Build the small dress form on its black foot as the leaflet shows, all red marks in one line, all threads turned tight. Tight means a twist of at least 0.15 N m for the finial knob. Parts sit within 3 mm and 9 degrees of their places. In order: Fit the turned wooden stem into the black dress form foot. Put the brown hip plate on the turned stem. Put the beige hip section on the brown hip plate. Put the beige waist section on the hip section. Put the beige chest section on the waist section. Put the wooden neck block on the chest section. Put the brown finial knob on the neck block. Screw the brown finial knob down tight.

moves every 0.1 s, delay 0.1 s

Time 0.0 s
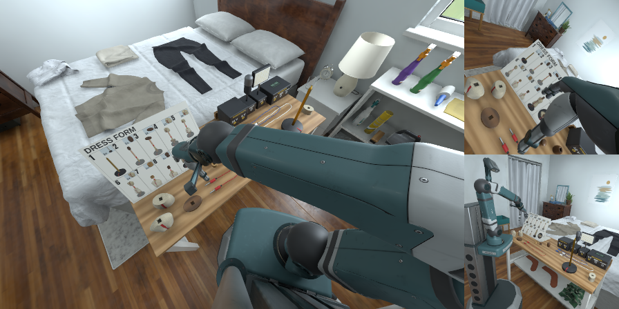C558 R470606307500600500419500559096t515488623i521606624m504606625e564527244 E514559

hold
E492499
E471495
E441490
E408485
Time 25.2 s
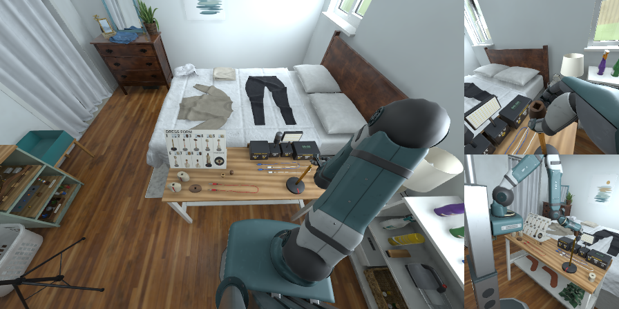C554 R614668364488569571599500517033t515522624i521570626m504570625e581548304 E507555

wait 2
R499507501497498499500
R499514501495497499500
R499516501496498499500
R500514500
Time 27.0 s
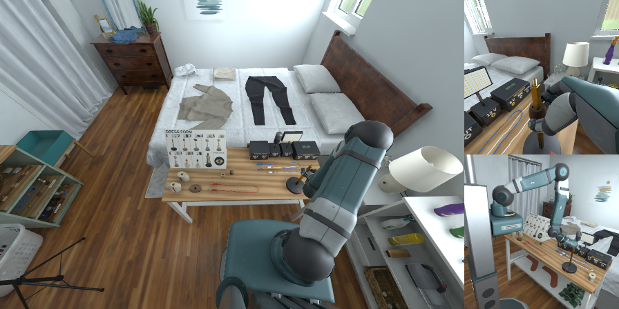C554 R613705364486573567598500520033t515522624i521570626m504570625e595584324 E507555

R500544500
R500544500
R500542499
R501538499
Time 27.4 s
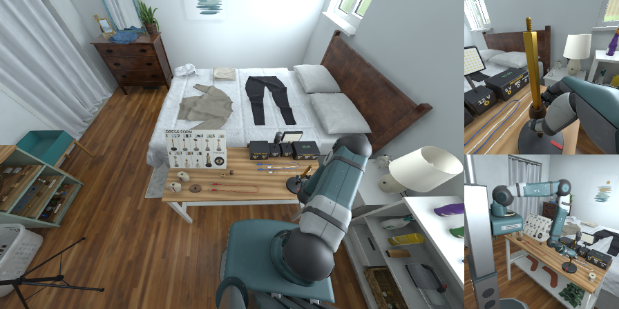C554 R613722364486573567598500520033t515522624i521570626m504570625e597598327 E507555

R501529499
R501520499
R501513499
R500508500
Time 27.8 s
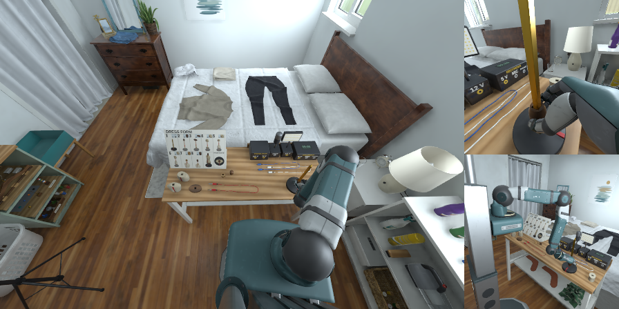C554 R613736364486573567598500520033t515522624i521570626m504570625e598613327 E507555

R500504500
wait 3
Rt500503500i500498500m500499500
Rt499500500i499500500m500500501
Rt500498500i500502500m500502500
Rt500496500i500504500m500504500
Rt500489500i500512500m500511500
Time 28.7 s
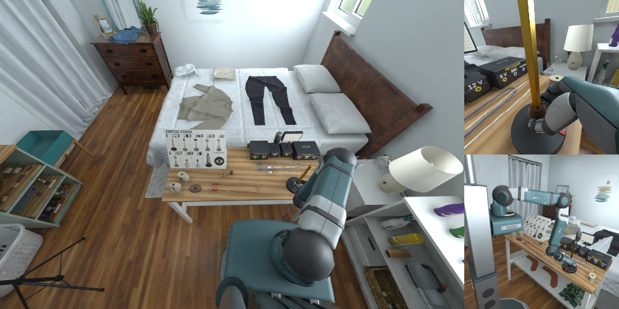C554 R613738364486573567598500520035t515521624i521571626m504571626e598614327 E507555

Rt500478500i500522500m500521500
Rt500473500i500527500m500530500
Rt500478499i500521499m500525500
Rt500487498i500513498m500514499
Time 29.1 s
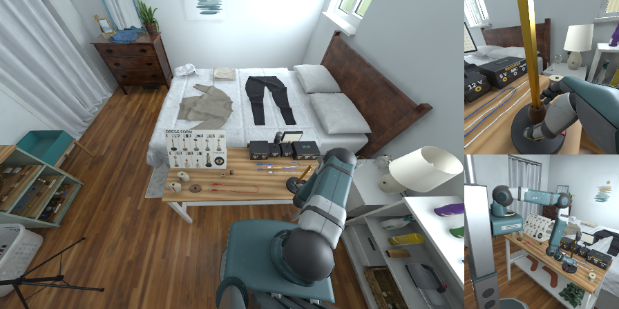C554 R613738364486573567598500520077t515501625i521593627m504592626e598614327 E507555

Rm500505499
hold
hold
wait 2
R501497497
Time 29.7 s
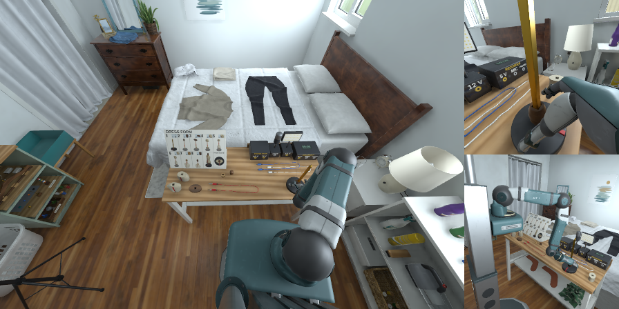C554 R613738364486573567598500520096t515488623i521604625m504606625e598614327 E507555

R502491491500501500500
R503481482500503500500
R503472473500505500500
R491472469500503500500
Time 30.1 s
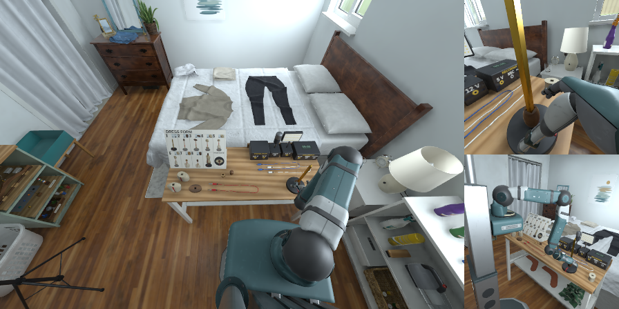C554 R614730356489573567599500516096t515488623i521604625m504606625e601607325 E507555

R468481469500498500500
R448491475500493500500
R438499483501489500500
R434503490501486500500
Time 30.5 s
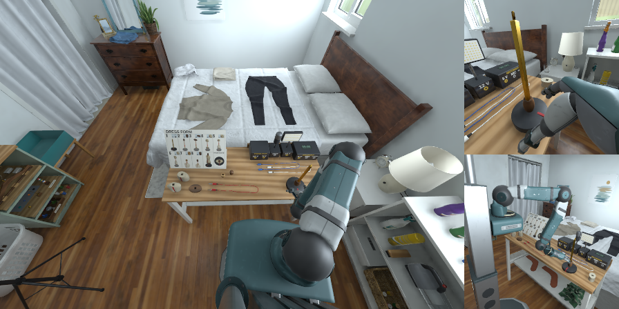C554 R596725346484573566597499524096t515488623i521604625m504606625e595607329 E507555

R433505496501483501500
R432504500501481501500
R432503503501480501500
R433503504501479501500
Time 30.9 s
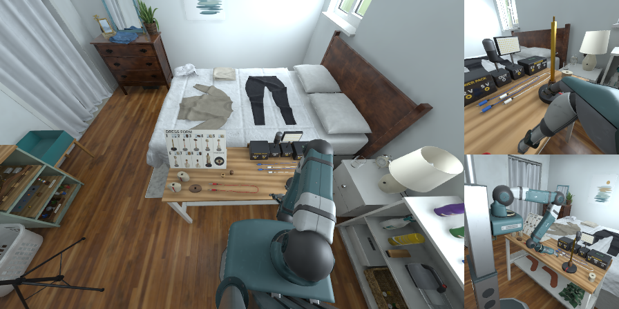C554 R571726345470572562589499545096t515488623i521604625m504606625e581613337 E507555

R433503505500478501500
R432503505500478501500
R432502504501478501500
R432502502501478501500
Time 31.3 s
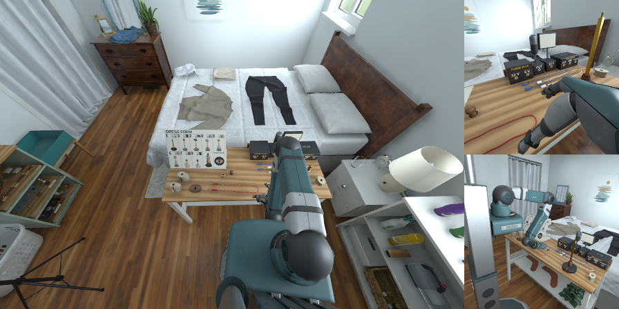C554 R543728346451572550571500570096t515488623i521604625m504606625e555616343 E507555

R432501500500478501500
R431500499500479501500
R431500499500479501500
R431502500500480501500
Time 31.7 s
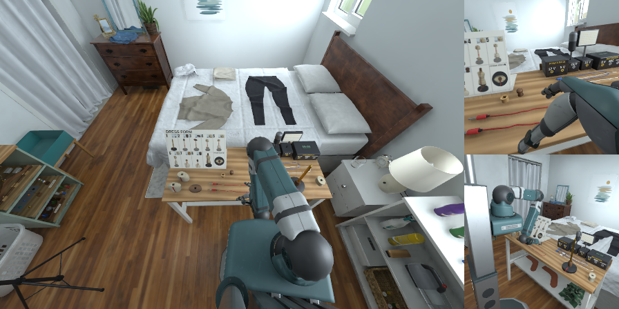C554 R514728346438571533546500589096t515488623i521604625m504606625e528614342 E507555

R431503504500482501500
R432505508500484500500
R433506513500486500500
R434508518500488501500
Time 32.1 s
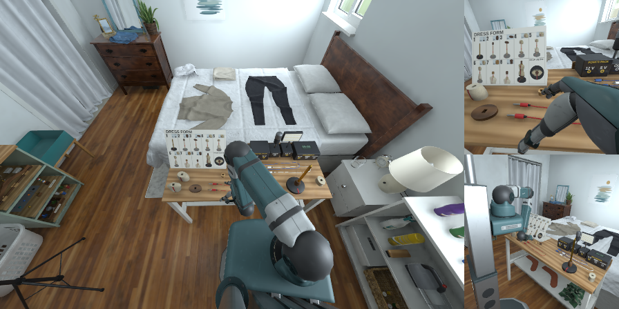C554 R486730348432571516523500597096t515488623i521604625m504606625e507610334 E507555

R436509522500491501500
R443510523500493500500
R453509522500495500500
R467506518500497500500
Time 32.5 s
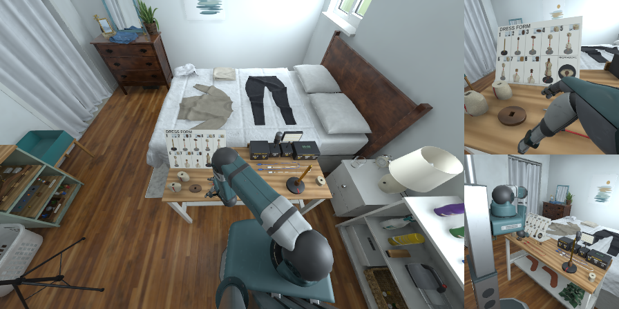C554 R458734358429570507509500600096t515488623i521604625m504606625e495612326 E507555

R482503511500498500500
R493501505
R498500502
hold
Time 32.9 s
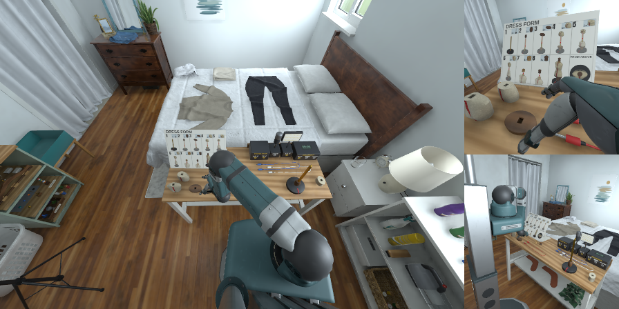C554 R453735361429570505507500600096t515488623i521604625m504606625e494613325 E507555

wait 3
Rm500499500
Ri498501499m500485500
Ri496501499m501453485
Ri495502499m501444465
Ri496503499m502457453
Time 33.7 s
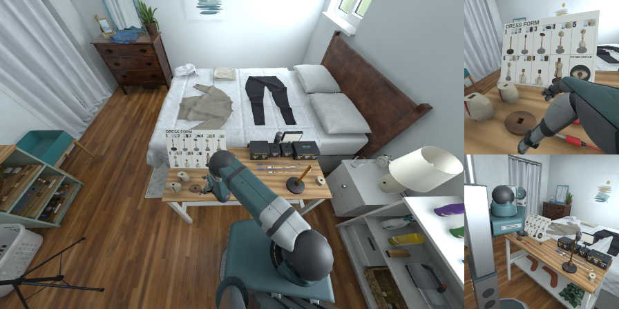C554 R453735361429570505507500600092t515488623i519602625m504587624e494613325 E507555

Rm501481464
Rm501495482
Rm501499494
hold
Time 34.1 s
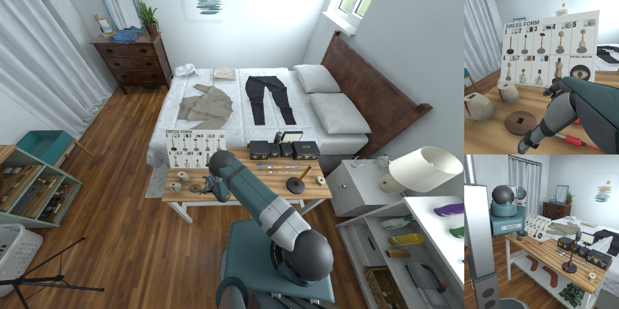C554 R453735361429570505507500600071t515488623i516605624m506544576e494613325 E507555

R496505501500499500500t500511501i499491501m500500499
R488512501500498500500
R481519500500497500500t500507501i500492501
R477523500500497500500t500505500i500495500
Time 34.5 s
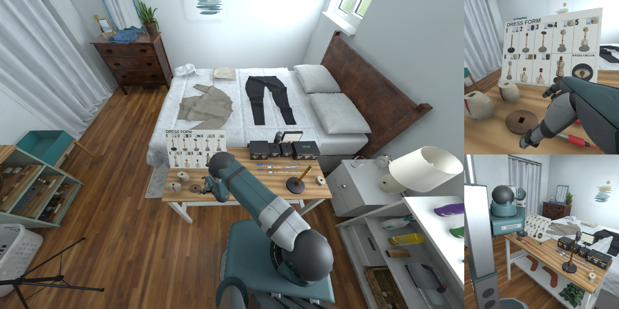C554 R450738361429570505506500600059t515496624i515598625m506544575e493615324 E507555

R477523501500497500500t500504501i500494501m500500499
R480520500500497500500t500503500i500498500m500499500
R487513500500498500500t500503500i500496500m500500499
R494506500t500498500i500501500m500500501
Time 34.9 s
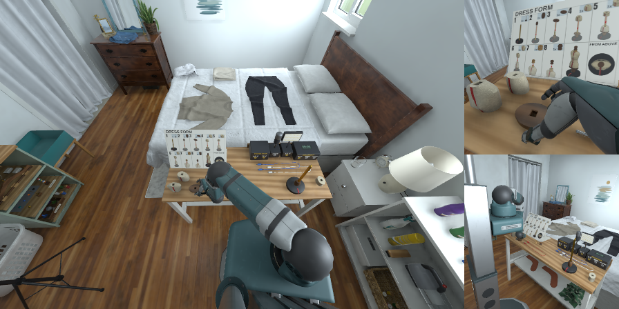C554 R441747361429570501501500600052t515501625i515592626m506544574e491626321 E507555

Rt500499500
hold
Rt499499500i500499500
Rt499503500i500495500m500500498
Rt499505500i500493500m500500497
R500499500500498496500m500500497
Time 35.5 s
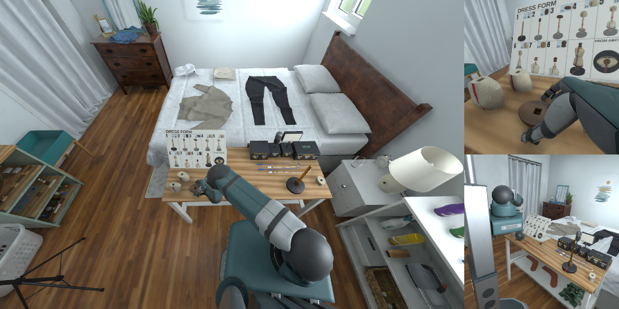C554 R439749361429570500501500600050t516501625i515590626m506544574e490628320 E507555

R498499501501494489500t499506500i500495500m500500497
R497498501502489483500t499506500i500495500m500500497
R497498501502486480500t499506500i500495500m500500497
R497498501503485480500t498506500i500495500m500500497
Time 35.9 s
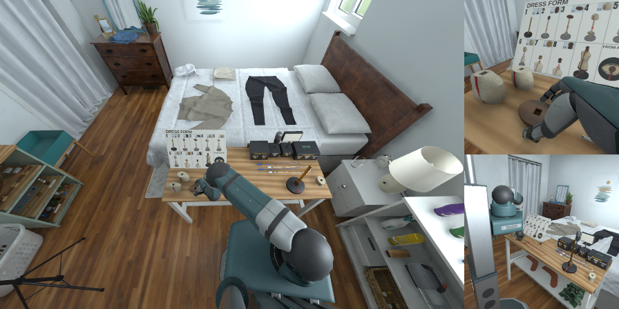C554 R439749361443582494489499599041t517507625i515583626m506544570e489621321 E507555

R497498501504483481500t498506500i500495500m500500497
R497499500505482482500t498506499i500495499m500500497
R496499500506481484500i500494499m500500497
R497499500507481485500t499506499m500501498
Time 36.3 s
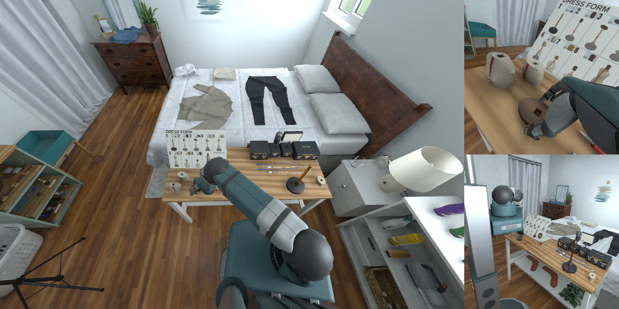C554 R439748361467594489468500595037t517510625i515581626m506544567e489617320 E507555

R497499500508480486500t499507500i501493500
R497499499509479487500
R497500498509479488500
R498500498509481490500
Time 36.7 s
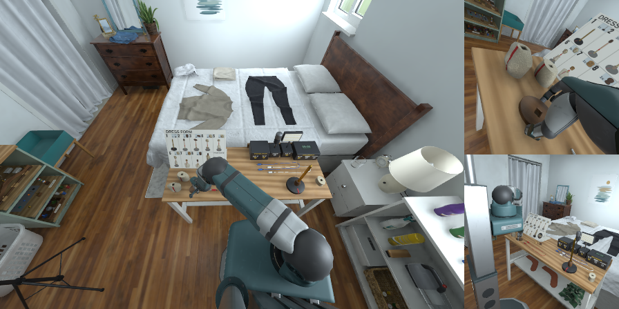C554 R438748361490599493442500581037t516511624i515581625m506545565e488615319 E507555

R498500499508485492500
R499500499505490495500
R500500499502495498500
hold
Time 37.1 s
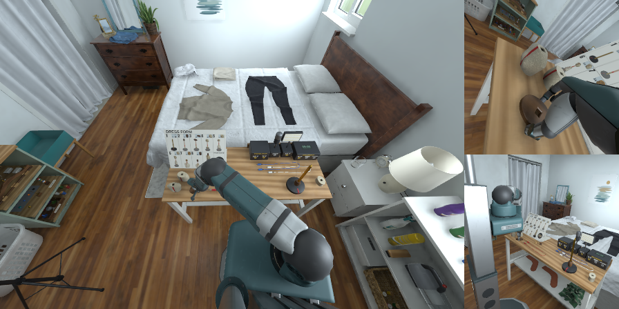C554 R438748361503600503425500566037t516511625i515581625m506545565e487615318 E507555

R500500500500500500500
Rt501507499
hold
hold
R501489501498505503500
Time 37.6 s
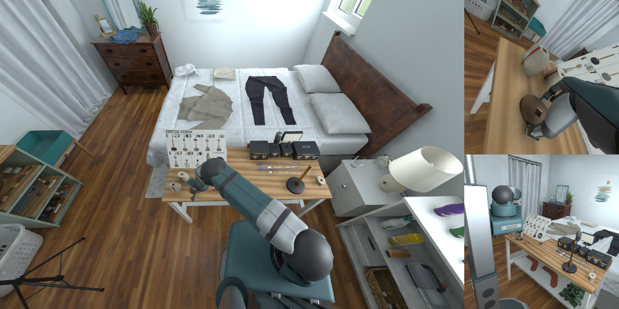C554 R438748361503600504424500565037t516511624i515581625m506545565e486615318 E507555

R504478502495511505500
R516472504493516507500
R532473505493518507500
R548478507496516504500
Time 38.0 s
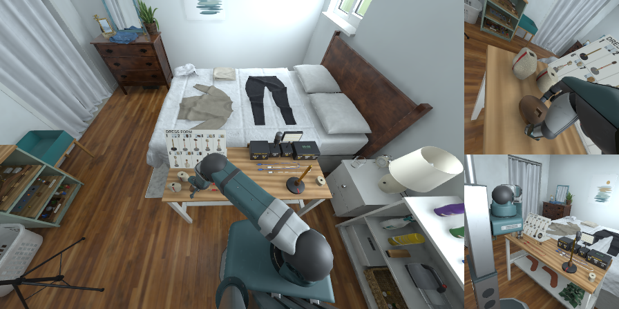C554 R441741362497600498434499575037t516511624i515581625m506545565e488607320 E507555

R561484509499513501500
R566488510500512500500
R568490510500512499500
R568493510500513499500
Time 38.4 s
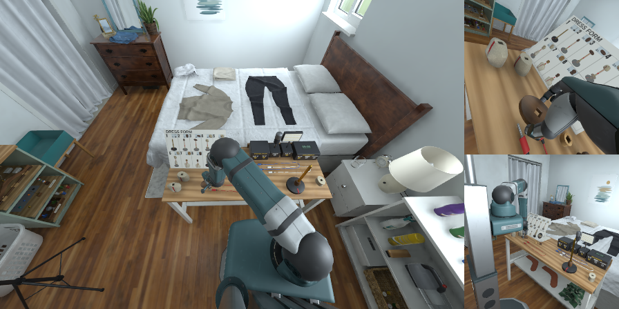C554 R464733364492600496451499587037t516511624i515581625m506545565e498596326 E507555

R569495510500514500500
R569498511500515500500t502507500i500493499
R569500512500515499500
R569501513500516499500
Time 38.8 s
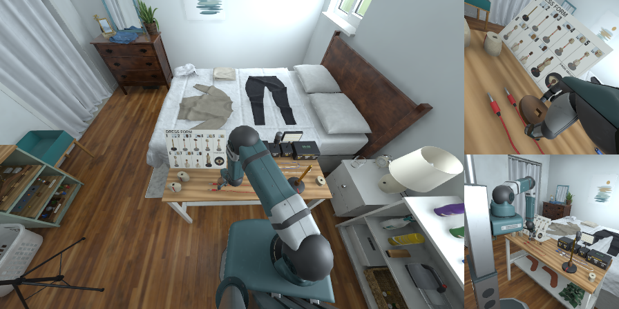C554 R496731369491600498473499596037t517511624i515580625m506545565e518591336 E507555

R569502513500516499500
R570506511500516499500
R569509510500516499500
R568511509500516500500
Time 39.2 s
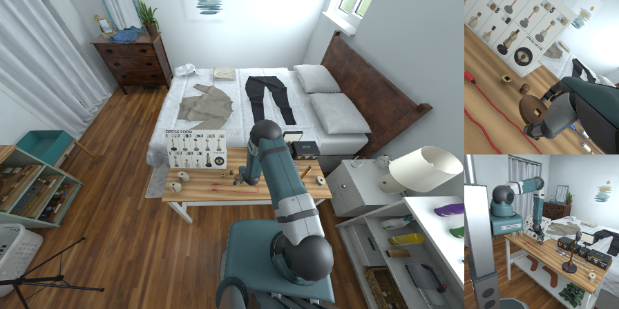C554 R520732372491600500493500600037t518511624i515580625m506545565e532592340 E507555

R566513508500516500500
R561519506500514499500
R552523505500512499500t499507500
R532524503
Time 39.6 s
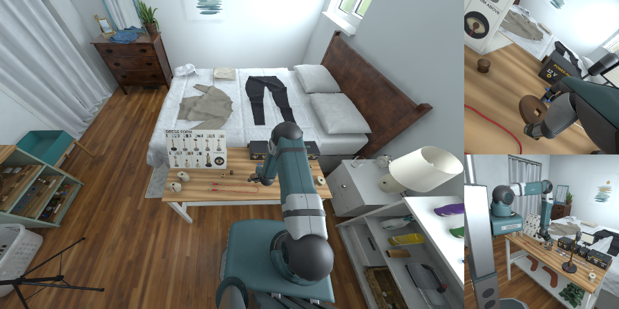C554 R549739376491600502518500598037t518511624i515580625m506545565e554600343 E507555

R513522501
R504517500500501500500
R502511500
R501505500
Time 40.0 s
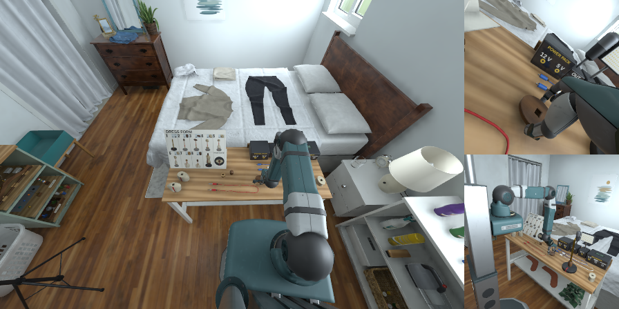C554 R555747376491600502522500598037t517511625i515580625m506545565e557607343 E507555

hold
hold
R500500500
hold
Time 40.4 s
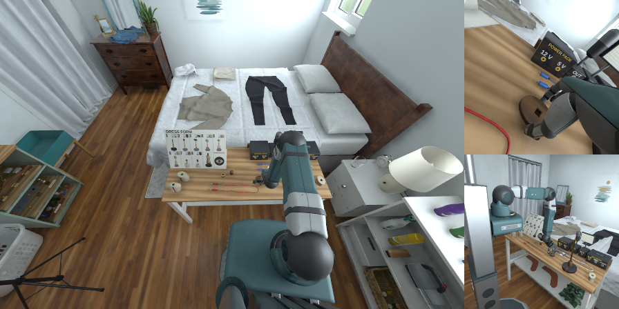C554 R555748376491600502523500597037t517511625i515580625m506545565e557608343 E507555

hold
hold
hold
R500500500500498499500
R499500500500492495500
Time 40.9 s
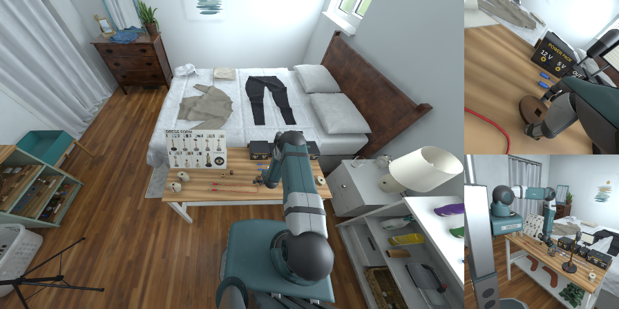C554 R555748376492600502522500598037t517511625i515580625m506545565e556608343 E507555

R498500500499486490500
R497500500499481487500
R497500500500479486500
R497500499501479485500
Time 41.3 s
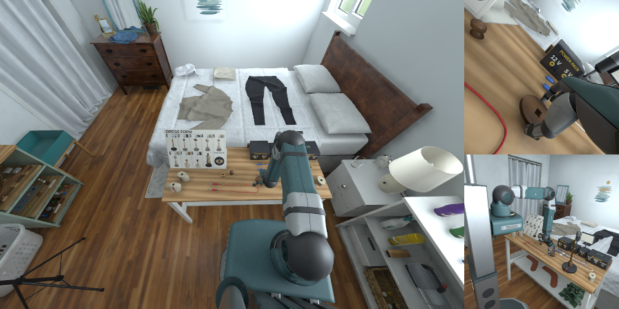C554 R555748376506600501500499600037t517511625i515580625m506545565e555608343 E507555

R497501499502479485500
R497501498503479485500
R497502498505480484500
R498502498507480484500
